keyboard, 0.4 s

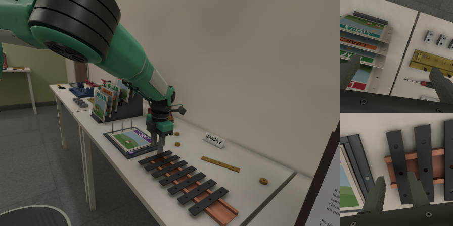R -30 339 615, -5 100 7, 62 9 -78, 35. L -483 30 1112, 0 100 0, -71 0 71, 110. Base. Camera 395, 2 31 95, 100 -6 0

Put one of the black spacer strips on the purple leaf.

R> d1 s4 k3 l3 x3
